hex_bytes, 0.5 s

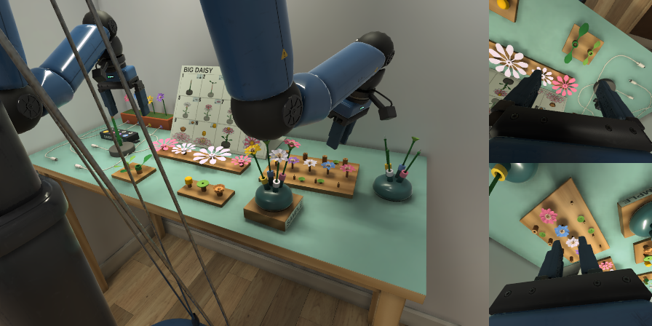R 212 314 658, -17 96 23, -75 2 -66, 29. L -354 244 800, 2 99 10, -98 0 20, 94. Base. Camera 455, -3 48 88, 100 7 0

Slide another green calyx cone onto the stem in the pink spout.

5BDA5DBA47259DE523B17800800800800800800000800800800
